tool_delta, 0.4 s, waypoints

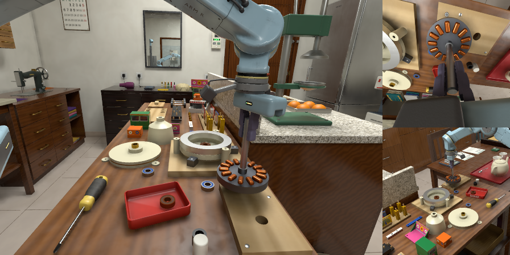R 121 142 415, -1 100 0, 45 1 -89, 14. Base. Camera 312, 1 31 95, 100 -2 0

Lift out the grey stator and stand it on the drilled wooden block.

R496510496500500500486 B500500500
